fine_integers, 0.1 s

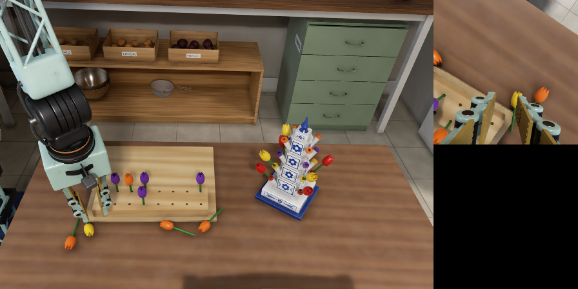R 559 -405 126, -2 13 -99, -92 -39 -4, 34. Base. Camera 792 -1002 870, 8 74 -66, 100 -6 5
55946,-40464,12552,-25318,16803,1299,3401,0,0,0

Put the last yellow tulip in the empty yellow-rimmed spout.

53452,-40121,9352,-25183,16923,2130,3400,9,1,0
